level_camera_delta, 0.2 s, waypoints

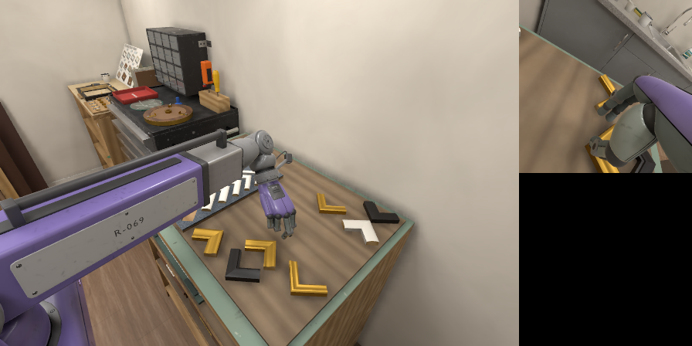R 65 510 482, 3 100 -3, 44 -4 -90, 31, tips 15 24 122, 23 70 123, 6 71 123, -8 32 78, -19 33 70. Base. Camera 590, 0 57 82, 100 -1 0

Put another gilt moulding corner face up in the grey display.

R533501443501523501501t500500500i500501500m500500500r500500500l500500500 B500500500
